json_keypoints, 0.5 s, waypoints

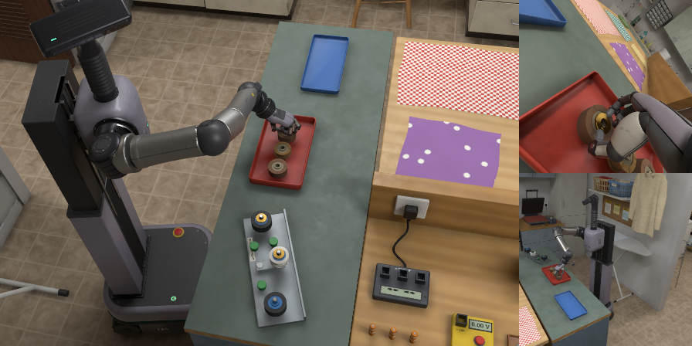R 530 74 928, 2 0 -100, 98 -21 2, 14, tips 14 21 90, 14 57 91, 5 37 57, -8 34 51. Base. Camera 528 -1163 2381, -5 60 -80, 100 -1 -7
{"arm": {"points": [527.9, 74.3, 1048.0, 513.8, 77.8, 927.7, 546.7, 70.7, 928.4], "thumb": [13.8, 20.7, 90.1], "index": [14.3, 57.3, 91.1], "middle": [5.3, 36.6, 57.0], "ring": [-8.3, 34.0, 51.4]}, "base": [0.0, 0.0, 0.000]}

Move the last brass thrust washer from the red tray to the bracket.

{"arm": {"points": [527.8, 69.4, 1066.6, 520.5, 71.4, 946.5, 540.1, 67.2, 946.9], "thumb": [14.5, 27.8, 88.2], "index": [15.3, 50.5, 88.7], "middle": [5.3, 36.6, 54.7], "ring": [-8.3, 34.0, 48.7]}, "base": [0.0, -0.1, 0.000]}
